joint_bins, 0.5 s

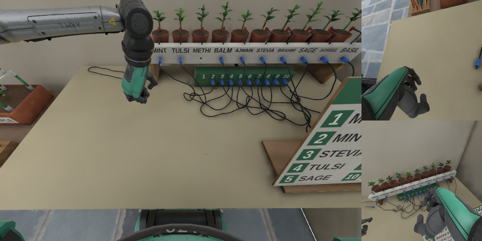R joints 96 82 -19 119 -75 106 -90, 365 -289 426, 21 62 -76, 83 -52 -20, 14, tips 17 26 106, 17 68 108, 6 43 74, -10 41 66, -22 39 60. L joints 115 38 -97 106 -84 100 15, 492 114 113, 35 -29 -89, 50 -75 44, 14, tips 17 -26 106, 17 -68 107, 6 -43 74, -10 -40 66, -22 -39 60. Torso joints 178. Base. Head 0 43. Camera 171 0 410, 57 0 -82, 0 -100 0

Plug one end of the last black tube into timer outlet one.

128 128 128 128 128 128 128 38 128 128 128 128 128 128 128 128 128 128 128 128 128 128 128 125 130 129 124 132 125 194 38 128 128 128 128 128 128 128 128 128 128 128 128 128 128 128 128 128 128 128 128 128
